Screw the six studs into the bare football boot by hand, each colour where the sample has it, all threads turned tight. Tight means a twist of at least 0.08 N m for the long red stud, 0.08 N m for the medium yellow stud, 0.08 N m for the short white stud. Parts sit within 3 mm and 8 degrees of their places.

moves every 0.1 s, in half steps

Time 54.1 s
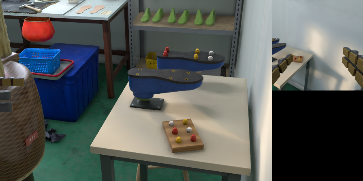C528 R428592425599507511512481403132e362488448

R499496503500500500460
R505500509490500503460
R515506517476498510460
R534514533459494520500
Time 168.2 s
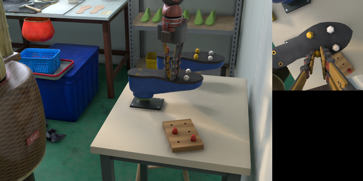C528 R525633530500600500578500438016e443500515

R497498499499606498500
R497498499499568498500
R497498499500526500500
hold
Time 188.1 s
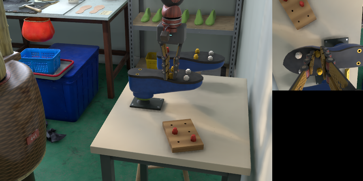C528 R525633530500600500409500541016e443499515

R493500497500620500500
R493500497500618500500
R495500499500618500500
R495500499500620500500
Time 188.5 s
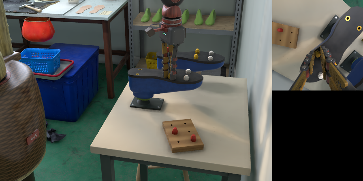C528 R525633530500600500469500595016e443499515

R495500499500620500500
R495500499500618500500
R495500499500618500500
R495500499500620500500
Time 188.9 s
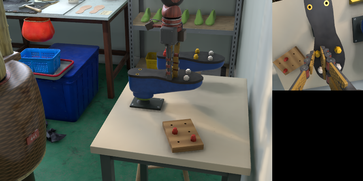C528 R525633530500600500550500587016e443499515

R495500499500620500500
R495500499500618500500
R496500500500618500500
R496500500500618500500
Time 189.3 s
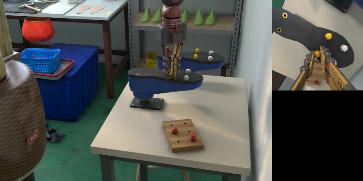C528 R525633530500600500598500522016e443499515

R496500500500618500500
R496500500500618500500
R497500499500608500500
R497500499500590500500
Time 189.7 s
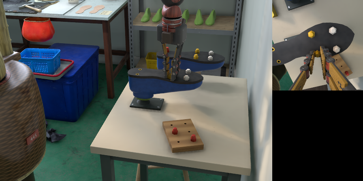C528 R525633530500600500585500447016e443499515

R497500499500578500500
R497500499500574500500
R497500499500556500500
R499500498500530500500
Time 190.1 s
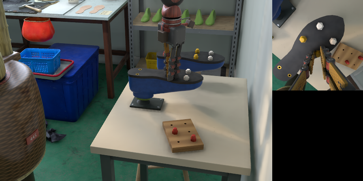C528 R525633530500600500556500417016e443499515

hold
hold
R499500498500504500513
hold
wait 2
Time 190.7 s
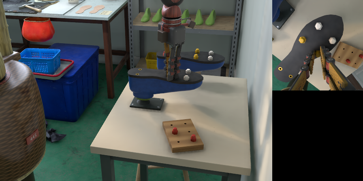C528 R525633530500600500554500416016e443499515

hold
hold
hold
hold
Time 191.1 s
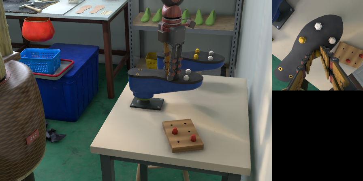C528 R525633530500600500554500416027e443499515

R497498499
R497494499
R499486498
R498472497
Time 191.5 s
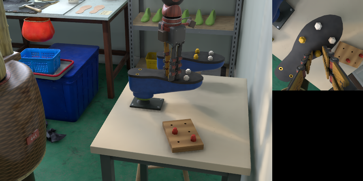C528 R525632530500600500553500415029e443499515

R497460495500498500500
R497454483500482500500
R498456466500464500500
R498472443500440500500
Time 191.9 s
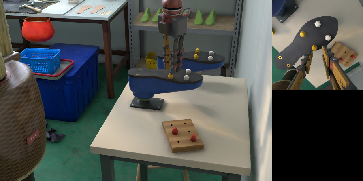C528 R525624525500600500568500427029e439495513

R498492427500422500500
R498512422500412500500
R499528424500410500500
R495542430500410500500
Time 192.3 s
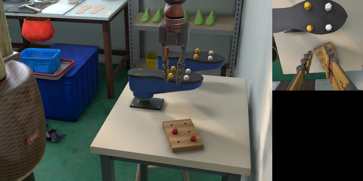C528 R525628509500600500598500481029e440495506

R499548436499408498500
R497554441499408498500
R497556444500406500500
R497554448500406500500
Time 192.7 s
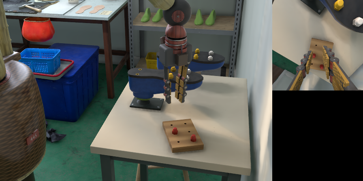C528 R525640497500600501588500547029e445501500

R496550451499406498500
R496542458499404498500
R497534464499404498500
R500526472499402498500
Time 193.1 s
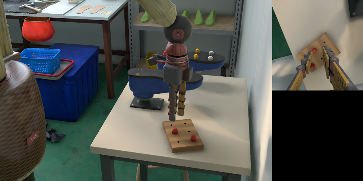C528 R525650488500600500538500593029e449506495

R497522476499404498500
R497514483500420500500
R496508489500442500500
R497502495500468500500
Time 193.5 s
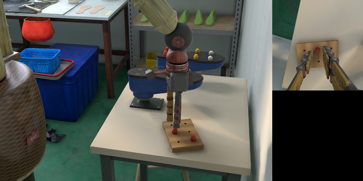C528 R525653485500600500487500599029e451509493

hold
hold
hold
R498508501
R498520501
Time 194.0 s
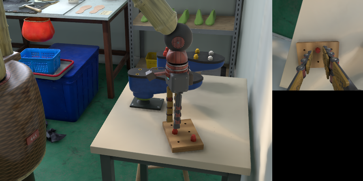C528 R525654485500600500485500599029e451510493

R498532501
R499532498499500498500
R497526499
R497516499
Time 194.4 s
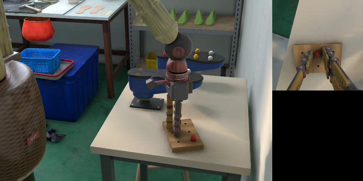C528 R525661485500600500485500599029e454514493

hold
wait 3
R497498499500500500471
hold
hold
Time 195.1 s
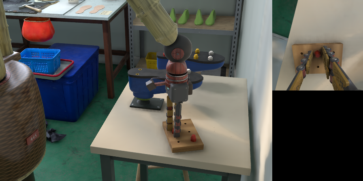C528 R526662485500600500485500599029e455515493

hold
hold
hold
hold
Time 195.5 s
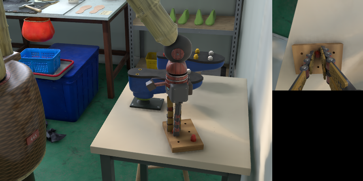C528 R526662485500600500485500599016e455515493

hold
hold
hold
R497492499
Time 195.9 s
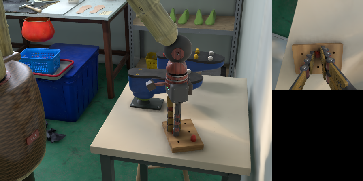C528 R526662485500600500485500599016e455515493

R497482499
R497466499
R496450500
R493436511500488500500
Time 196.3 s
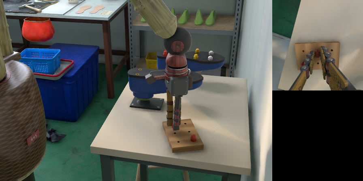C528 R525655486501600500484500599016e452511493

R486426527500466500500
R477424547500440500500
R470428562500416500500
R464434573501400502500
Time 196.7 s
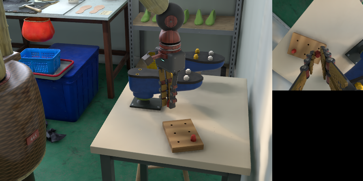C528 R520640497501600500439501579016e443500498

R465440577501394502500
R464444580501394502500
R462446581501392502500
R462450584501392502500
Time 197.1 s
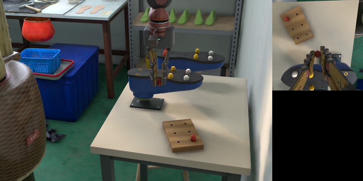C528 R513629514501600500401501513016e434491506

R461456586501390502500
R459464588500390500500
R458472589500390500500
R460482585501390502500
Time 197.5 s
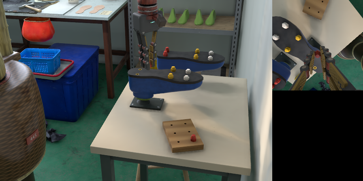C528 R505622533501600499422500438016e426486514

R465490577501390502500
R472496566503394501500
R475496552503396501500
R479496538501410502500
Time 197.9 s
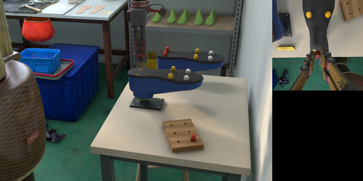C528 R499622546500600500487500401016e423485520

R484496528500430500500
R490498515502456499500
R496496505503480501500
R497496499
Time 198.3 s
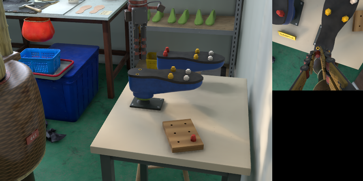C528 R498622549500600500514500401016e422485521

R497496499500500500500
hold
R497496499
R496504498
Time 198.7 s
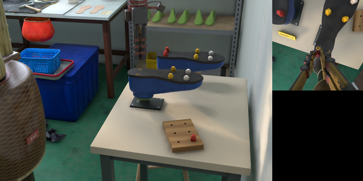C528 R498622549500600500514500401016e422485521

R498516497
R498526497
R499534498
R497534499
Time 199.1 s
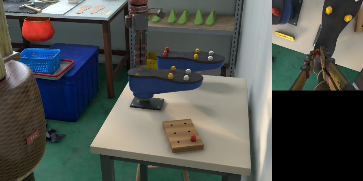C528 R498629549500600500514500401016e425487522

R497530499
R497518499
R497510499
R497504499
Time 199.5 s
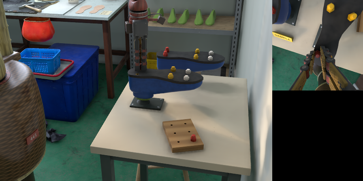C528 R498633549500600500514500401016e427490523

R497502499
hold
hold
R497502499500546500500
R497502499500594500500
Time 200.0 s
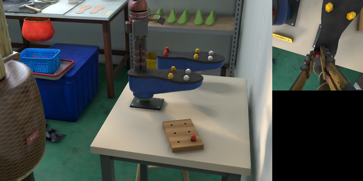C528 R498633549500600500502500400016e427490523

R496502498500614500500
R496502498500616500500
R496502498500616500500
R496502498500616500500
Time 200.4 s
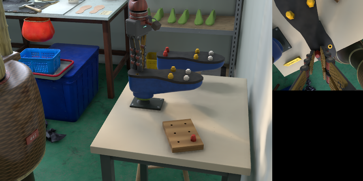C528 R498633549500600500428500431016e427490523

R496500498500616500500
R496500498500616500500
R496500498500616500500
R496500498500616500500
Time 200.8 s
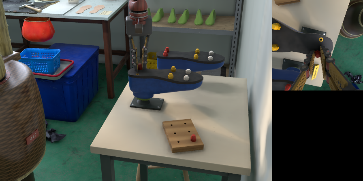C528 R498633549500600500400500507016e427490523

R496500498500616500500
R497500499500616500500
R497500499500616500500
R497500499500618500500
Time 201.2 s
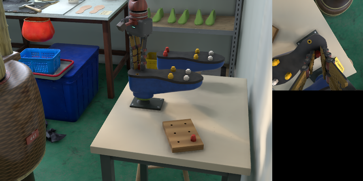C528 R498633549500600500438500579016e427490523

R497500499500618500500
R496500498500616500500
R496500498500616500500
R496500500500616500500
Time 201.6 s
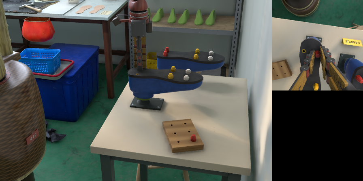C528 R498633549500600500518500598016e427490523

R496498500500616500500
R496498500500616500500
R496498500500616500500
R496498500500616500500
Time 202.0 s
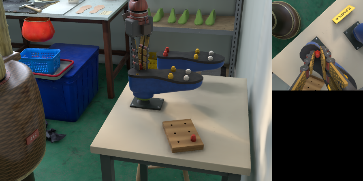C528 R498633549500600500585500552016e427490523

R495498499500616500500
R495498499500614500500
R496498500500614500500
R496498500500616500500
